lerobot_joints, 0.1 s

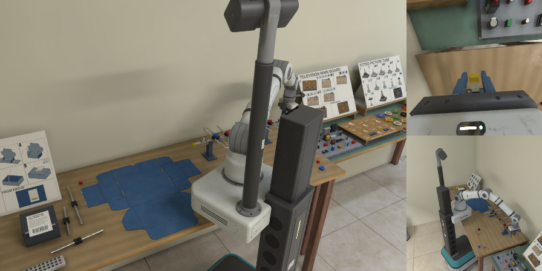R joints 74 63 60 0 58 35, 250 -678 97, 0 0 -100, -94 33 0, 32. Torso joints 548. Base. Camera -575 969 1003, 57 -65 -49, -74 -67 2
{"j1.pos": 74.4, "j2.pos": 62.7, "j3.pos": 60.0, "j4.pos": 0.4, "j5.pos": 57.5, "j6.pos": 34.7, "grip.pos": 29, "t1.pos": 547.7, "forward.pos": 0.0, "left.pos": 0.0, "turn_left.pos": 0.0}

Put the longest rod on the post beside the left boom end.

{"j1.pos": 74.4, "j2.pos": 61.2, "j3.pos": 60.2, "j4.pos": 0.4, "j5.pos": 58.8, "j6.pos": 34.7, "grip.pos": 29, "t1.pos": 547.8, "forward.pos": 0.1, "left.pos": 0.0, "turn_left.pos": 0.0}
